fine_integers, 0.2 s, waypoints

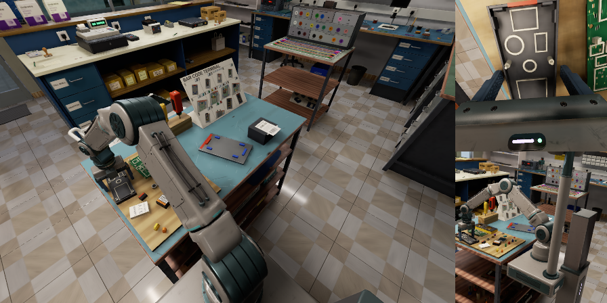R 660 84 27, 0 0 -100, -11 -99 0, 95. Base. Camera -18 94 704, 51 -49 -70, -69 -72 0
65955,8424,2663,-31339,1758,-30,9500,0,0,0

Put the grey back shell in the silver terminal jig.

65966,8439,2744,-31405,1762,61,5500,7,0,3
